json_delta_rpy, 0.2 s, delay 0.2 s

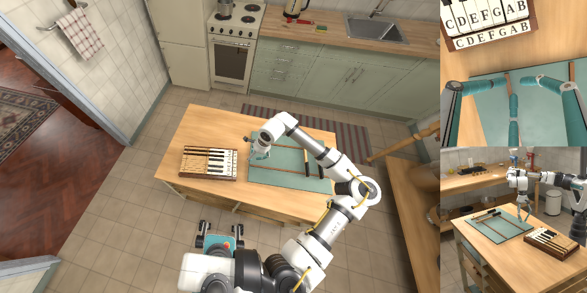R 565 -149 108, 6 4 -100, 73 -68 2, 26, tips 0 -20 199, 17 10 199, -17 10 199. Base. Camera 186 0 908, 47 5 -88, 10 -99 0

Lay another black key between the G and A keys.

{"arm": {"position": {"x": 2.0, "y": -46.8, "z": -0.1}, "rotation": {"roll": -0.2, "pitch": 0.6, "yaw": -9.8}}}
